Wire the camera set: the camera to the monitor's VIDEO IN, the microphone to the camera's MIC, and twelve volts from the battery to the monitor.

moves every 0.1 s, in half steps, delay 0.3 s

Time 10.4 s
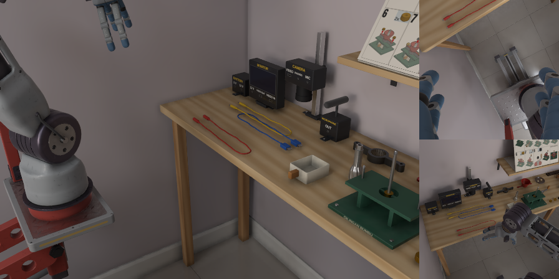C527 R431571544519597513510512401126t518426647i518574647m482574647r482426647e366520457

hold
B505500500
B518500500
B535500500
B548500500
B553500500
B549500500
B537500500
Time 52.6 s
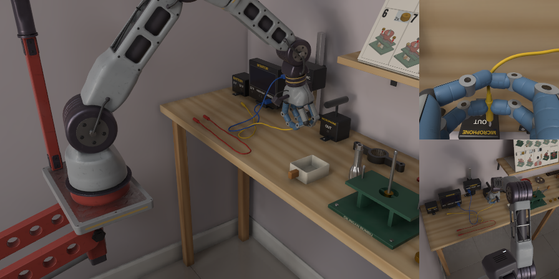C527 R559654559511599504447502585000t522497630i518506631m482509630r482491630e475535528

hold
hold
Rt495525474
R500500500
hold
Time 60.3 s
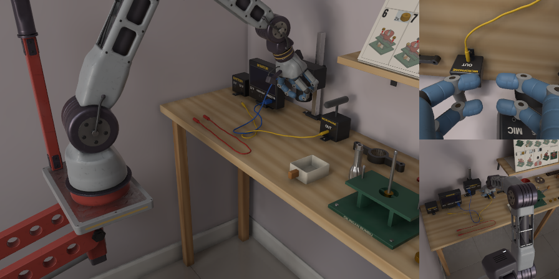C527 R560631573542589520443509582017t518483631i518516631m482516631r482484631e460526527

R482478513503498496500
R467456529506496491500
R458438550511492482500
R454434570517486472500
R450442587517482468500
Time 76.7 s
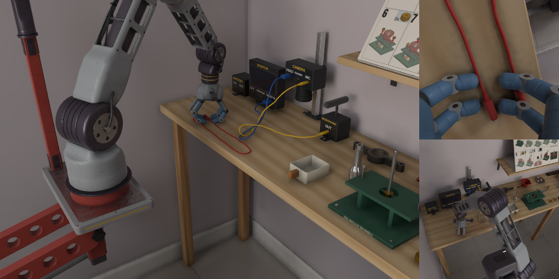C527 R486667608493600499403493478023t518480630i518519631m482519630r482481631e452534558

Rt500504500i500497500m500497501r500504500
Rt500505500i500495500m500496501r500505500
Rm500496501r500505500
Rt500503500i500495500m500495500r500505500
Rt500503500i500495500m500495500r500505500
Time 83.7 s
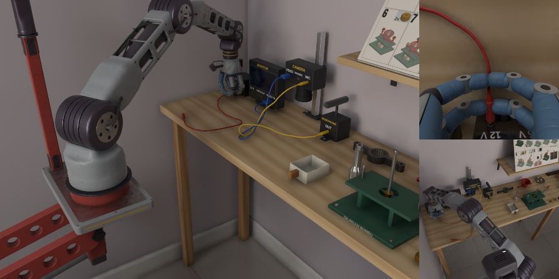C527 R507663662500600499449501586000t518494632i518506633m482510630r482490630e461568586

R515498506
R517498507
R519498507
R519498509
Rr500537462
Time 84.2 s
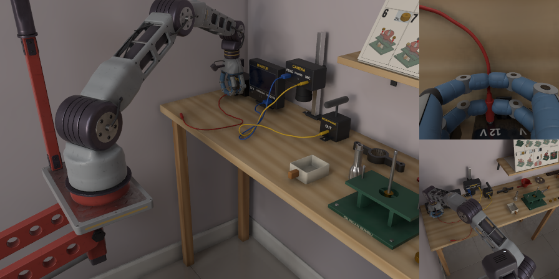C527 R509663663499600499449501586000t518494632i518506633m482510630r482490630e462570586

hold
hold
hold
hold
R508500501
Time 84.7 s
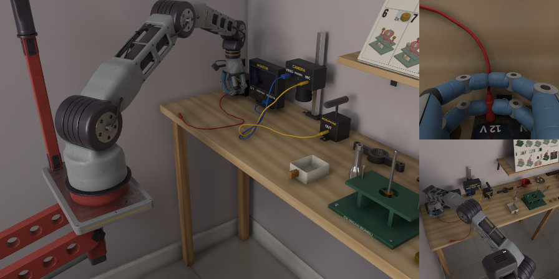C527 R510663663499600499449501586000t518494632i518506633m482510630r482490630e463572587

R504500499
R500500498
R498500498
R500500498
R502500498
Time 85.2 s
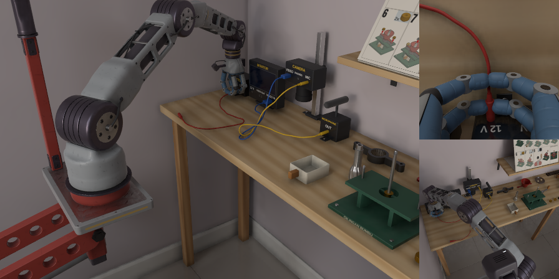C527 R510663663500600499449500586000t518494632i518506633m482510630r482491630e463571586

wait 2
Rt501525475i500463460m500465467r500534467
Rt501512487i500479480m500479484r500520484
Rt500494496i500503495m500500497r500499497
Rt500487498i500514498m500509500r500490500
Rt500486501i500516500m500510501r500489501
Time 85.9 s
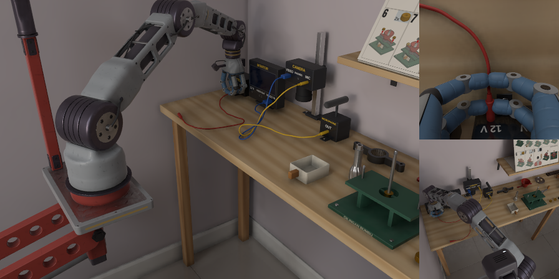C527 R510663663500600499449500586000t518494632i518506633m482510630r482491630e463571586

Rt500491502i500512502m500510502r500490502
Rt500498501i500504501m500504501r500496501
Rt500501500m500499500r500499500
Rm500498500r500501500
hold
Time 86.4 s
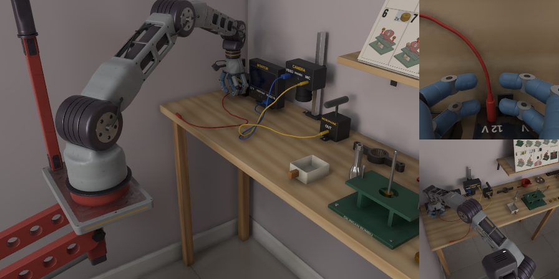C527 R510663663500600499449500586024t519480631i518519630m482520631r482481631e463571586

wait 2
R489476492504500499500
R478456484509498495500
R471452477521490485500
R470476473532484477500
R469482469541478470500
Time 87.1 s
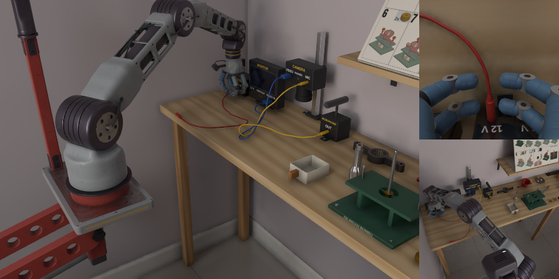C527 R510663663500600499449500586024t519480631i518520631m482519631r482480631e462569585

R467490466544474465500
R464494462545468459500
R461496455541464456500
R455496450534460455500
R450496445522458453500
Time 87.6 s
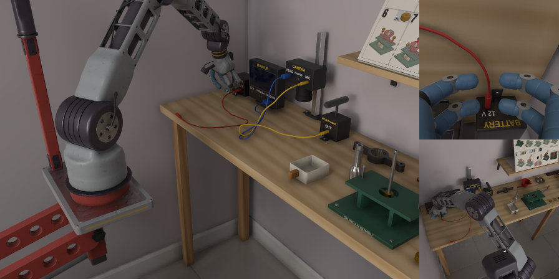C527 R503654657518594529436489576024t519480631i518520631m482519631r482480631e451543570

R443494440507454455500
R440492432492454458500
R434492431482452463500
R432492430472452471500
R439492436465456480500
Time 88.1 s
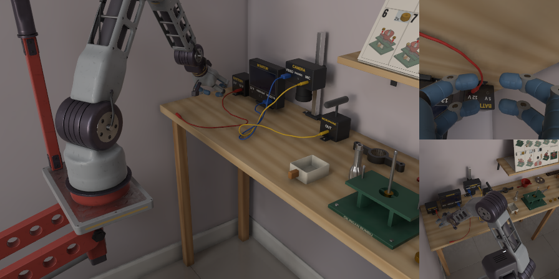C527 R491652644534572560411504546024t519480631i518520631m482519631r482480631e442530557

R452492448461466492500
R462496461462472500500
R469496467459476504500
R467498464452474511500
R461500463442474519500
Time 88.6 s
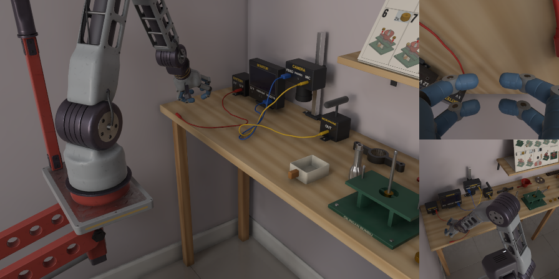C527 R477650629529577557405530508024t519480631i518520631m482519631r482480631e433522546

R459506465439478527500
R466514470441486527500
R477528480458494520500
R485536490478498511500
R495526495491500505500
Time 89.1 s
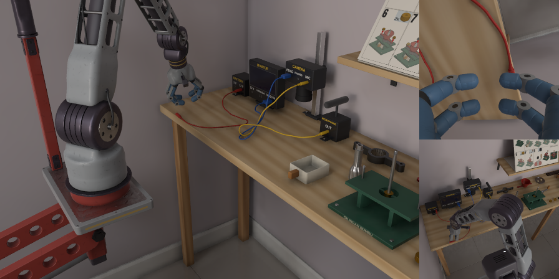C527 R466650617510598520405515473023t519480631i518520631m482519631r482480631e431521545

hold
hold
hold
R497514504500490502500
R493526505499482504500
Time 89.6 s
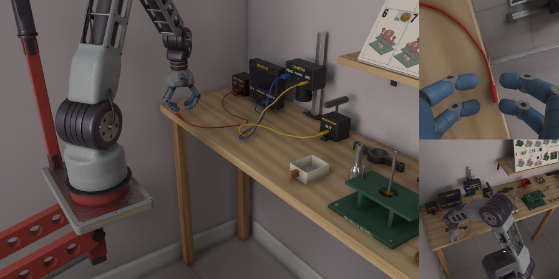C527 R462656614500600500405500469023t519480631i518520631m482519631r482480631e435526553

R493534507497478506500
R493532507497480506500
R495532505499488504500
R498528502
R500522500500498500500
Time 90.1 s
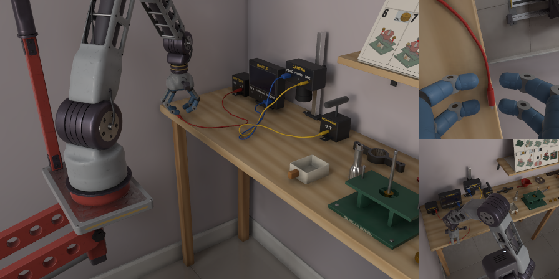C527 R462659614498600499408498461023t519480631i518520631m482519631r482480631e436528556

R500516500
R500510500
R500508500
hold
hold
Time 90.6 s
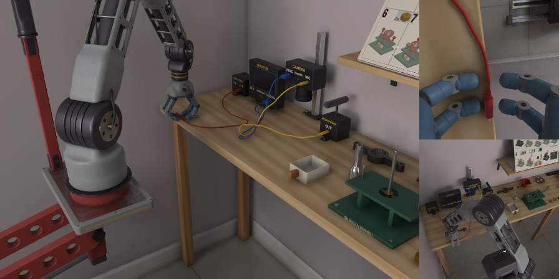C527 R461667615496600498411496454023t519480631i518520631m482519631r482480631e438531561

Rt500502501i500496500m500496500r500503501
Rt500504501i500495500m500495500r500505501
Rt500504500i500495500m500495500r500505500
Rt500504500i500495500m500495500r500505500
Rt500503500i500495500m500495500r500505500
Rt500503500i500495500m500495500r500505500
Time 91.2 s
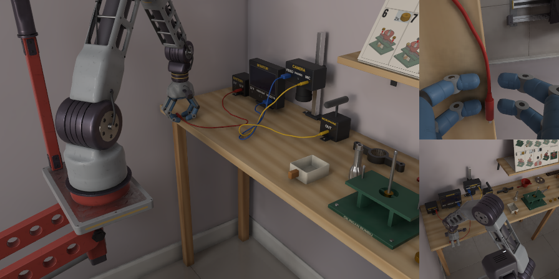C527 R461667615496600498411496454018t519483631i518517631m482517631r482483631e438531561

Rt500503500i500495499m500499499r500500501
Rt500504500i500495500m500500499r500499500
Rt500504500i500495500
Rt500504500i500495500
Rt500504500i500495500
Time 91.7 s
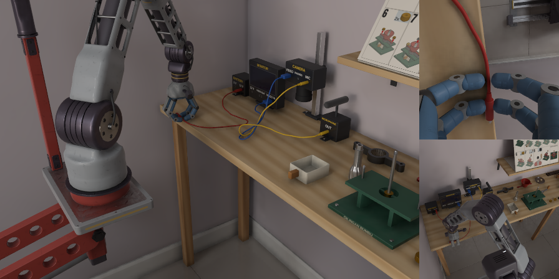C527 R461668615496600498411496454007t519488630i518511631m482512632r482488631e438531561

Rt500505500i500494499
Rt500505496i500491494m500491495r500509496
Rt500516487i500475479m500476483r500524483
Rt500524477i500466463m500466469r500534469
Rt500526476i500464460m500465465r500535465
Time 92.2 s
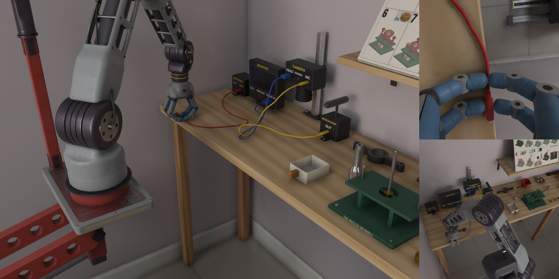C527 R461667615496600498411496454000t519491632i518506632m482513631r482487631e438531561

Ri500465462m500466467r500535467
Rt499523480i500467465
hold
hold
hold
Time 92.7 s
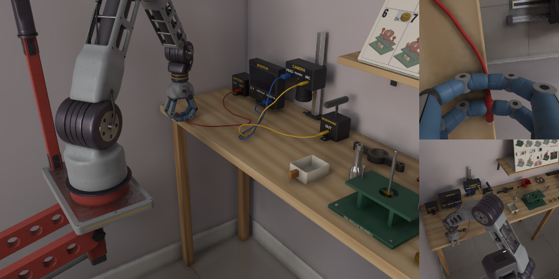C527 R461668615496600498411496454000t519495628i518503628m482509629r482490628e438532562

hold
Rt501524478i500466463
hold
hold
hold
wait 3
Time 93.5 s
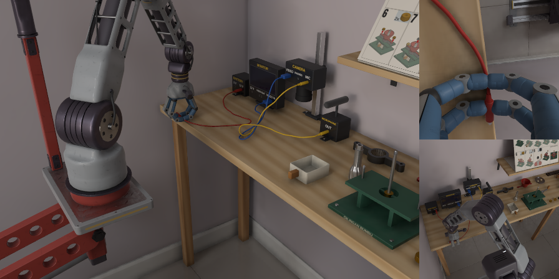C527 R461668615496600498411496454000t519494629i518504629m482509629r482490629e438531561

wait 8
R502496500
R508476503507502497500
R515456506516506490500
R525452510533518483500
R534464516548530477500
R542474519556540479500
R547480524555544483500
R554486527554550490500
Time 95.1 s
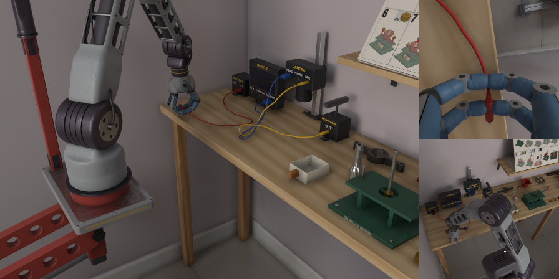C527 R465660617505599514408509462000t519494629i518504629m482509629r482490629e436527555

R559488534551554500500i500466464
R565490537541558513500
R569490537531558523500
R571492540524560528500
R573496540517562533500
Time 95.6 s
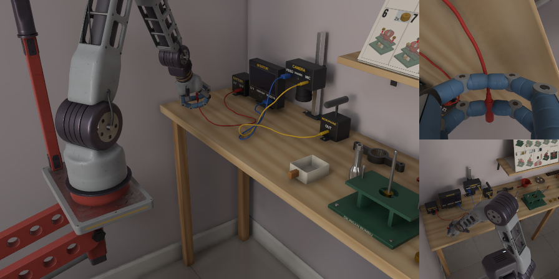C527 R479655626527583549404524512000t519494629i518504629m482509629r482490628e436524548

R567500539502560539500
R565500535489556543500
R560502532475550545500
R556506529463544543500
R552510529455534541500
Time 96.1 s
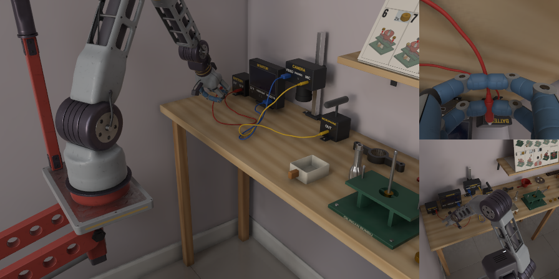C527 R494654635529584546418497558000t519494629i518504629m482509629r482490628e443529554

R552516529451524539500
R547520526463512529500
R541522523479504515500
R526512514493500505500
hold
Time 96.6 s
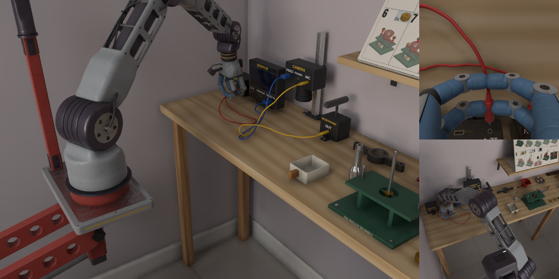C527 R509657642503600505447498585000t519494629i518504629m482509629r482490629e457545569

hold
R500500500
hold
hold
hold
hold
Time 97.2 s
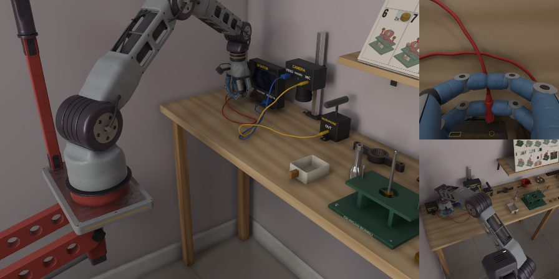C527 R513660644499600499448500585000t519494629i518504629m482509629r482490629e463556575

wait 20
R505500505
R511502510500502500500
R512502512
R512502512
R513500510
R511500506
R508500503
